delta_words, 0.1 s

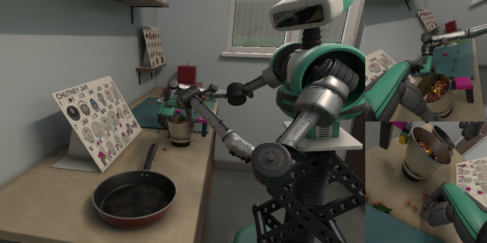R -52 425 1136, 0 100 0, -20 0 -98, 0, tips 15 38 124, 16 56 126, 6 44 74, -10 40 66, -21 39 59. L 13 299 978, 10 86 49, 44 41 -80, 96, tips 15 21 118, 21 -115 119, 4 -115 120, -12 -116 117, -27 -110 98. Base. Camera 1244, 1 32 95, 100 -3 0

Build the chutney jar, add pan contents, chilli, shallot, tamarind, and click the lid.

R right 0t500499500i500500500m500500500r500500500l500500500 L down 3 near 9 tipaway 6 ccw 5 tipright 6t501501499m500500500r500500500l499497497 B500500500
